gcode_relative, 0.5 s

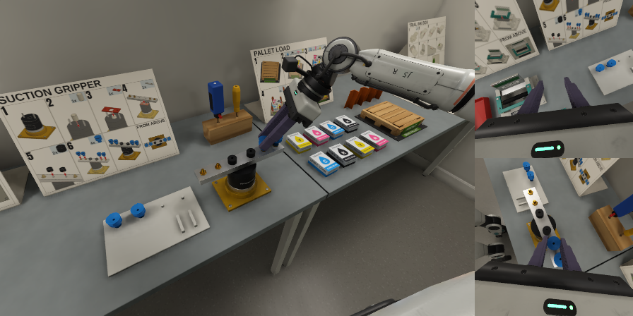R 542 -248 164, 20 48 -85, 93 -36 1, 32. L 455 407 212, 54 -5 -84, -10 -100 0, 55. Base. Camera 146 -27 522, 68 -24 -69, -34 -94 0

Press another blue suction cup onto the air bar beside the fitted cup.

T1 G91 G1 X0.4 Y0.1 Z9.0 A0.0 B0.0 C0.0 S0.0
